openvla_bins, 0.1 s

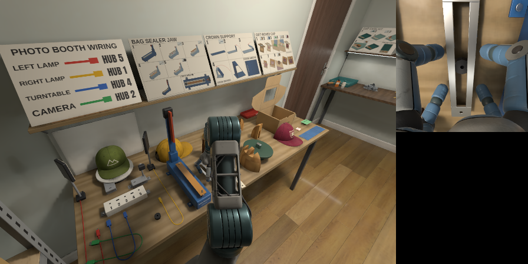R 64 227 955, 0 83 55, -98 -10 15, 77, tips 0 -49 157, 49 0 158, 0 48 157, -48 0 157. Base. Head -52 33. Camera 751, 0 -84 -55

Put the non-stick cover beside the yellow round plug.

124 123 122 128 128 128 123 128 128 128 128 128 128 128 128 128 128 128 128 128 128 128 128 128
